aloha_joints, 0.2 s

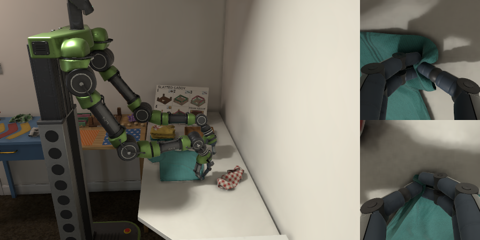R joints -15 20 73 9 -60 164, 614 -64 14, -9 -5 -99, -87 -48 10, 0, tips 0 -5 140, 12 7 143, -12 6 143. L joints -4 28 60 17 -59 147, 672 163 14, -10 6 -99, 85 -51 -12, 0, tips 0 5 140, 12 -7 143, -12 -7 143. Torso joints 641. Base. Camera 427 -1431 914, 5 92 -38, 100 -5 0
[-0.064, 0.497, 1.049, 0.299, -1.037, 2.574, 0.00, 0.000, 0.005, 0.140, 0.012, -0.007, 0.143, -0.012, -0.007, 0.143, -0.267, 0.351, 1.274, 0.149, -1.044, 2.870, 0.00, 0.000, -0.005, 0.140, 0.012, 0.007, 0.143, -0.012, 0.006, 0.143, 0.641, 0.000, 0.000, 0.000]

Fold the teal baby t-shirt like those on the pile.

[-0.063, 0.495, 1.043, 0.300, -1.034, 2.572, 0.00, 0.000, -0.012, 0.131, 0.012, 0.008, 0.136, -0.012, 0.007, 0.137, -0.266, 0.347, 1.271, 0.150, -1.041, 2.869, 0.00, 0.000, 0.011, 0.132, 0.012, -0.008, 0.136, -0.012, -0.008, 0.136, 0.640, 0.000, 0.000, 0.000]
